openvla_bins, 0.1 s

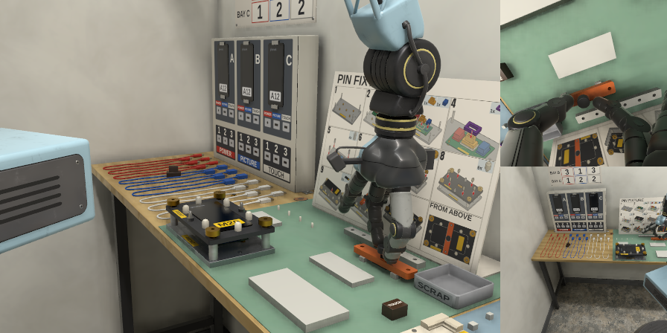R 216 120 793, -1 96 29, -11 -28 95, 30, tips 0 -28 176, 30 125 157, 0 25 178, -30 124 157. Base. Camera 350, 0 -97 -23

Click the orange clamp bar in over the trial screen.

128 128 128 128 128 128 51 128 128 128 128 128 128 128 128 128 128 128 128 128 128 128
